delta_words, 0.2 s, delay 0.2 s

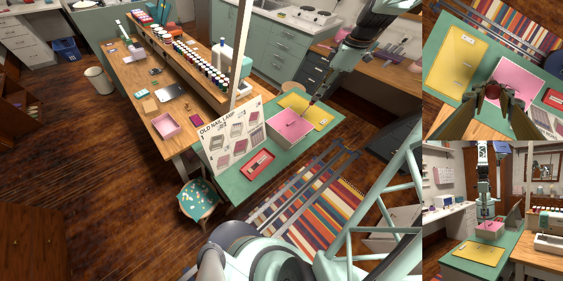R 570 494 623, 0 100 -1, -54 0 -84, 31. Base. Camera 1565, 0 84 55, 100 0 0

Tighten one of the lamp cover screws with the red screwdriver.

R down 3 near 1 cw 39 close 31
